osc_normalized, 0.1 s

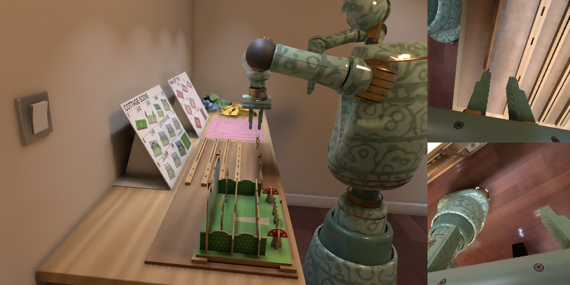R 283 -384 231, -1 0 -100, 0 -100 0, 110. L 439 48 131, -2 1 -100, 96 29 -1, 23. Base. Camera 143 1210 461, 35 -88 -32, -92 -39 3

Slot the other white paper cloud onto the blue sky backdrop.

[0.000, 0.000, 0.000, 0.000, 0.000, 0.000, -1.00, 0.007, -0.142, -0.040, 0.000, 0.000, 0.000, 0.58, 0.000, 0.000, 0.000]
